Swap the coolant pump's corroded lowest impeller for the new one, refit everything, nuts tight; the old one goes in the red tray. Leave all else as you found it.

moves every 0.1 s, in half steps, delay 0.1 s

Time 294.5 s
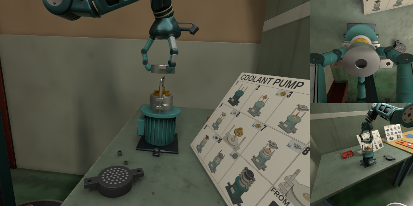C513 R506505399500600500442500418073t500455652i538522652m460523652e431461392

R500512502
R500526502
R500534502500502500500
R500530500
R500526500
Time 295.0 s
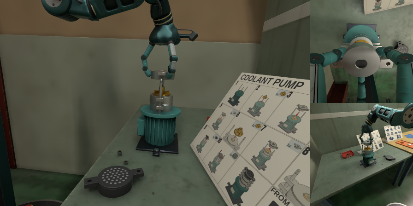C513 R506511400500600500442500419073t500455652i538522652m460523652e430461392

R500516500
R498508500
hold
hold
hold
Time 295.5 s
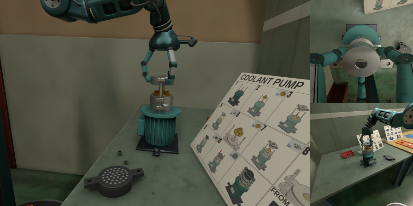C513 R506514400501600500442500419073t500455652i538522652m460523652e430462393

hold
hold
R498496500
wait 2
R498502500
R498506500
R498508500
R498508502
hold
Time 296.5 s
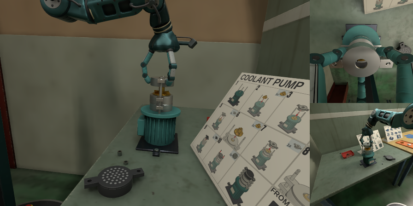C513 R506515400501600500442501419073t500455652i538522652m460523652e429462393

hold
hold
R498494500
R498488500
hold
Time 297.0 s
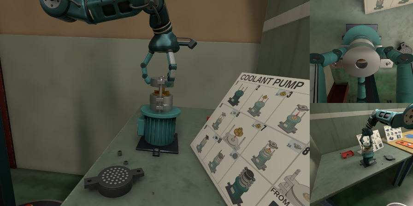C513 R506515400501600501441501419073t500455652i538522652m461523652e429462392

R498496502m521486494
R498502502500500500500
R498506502
R498506500
R498504500
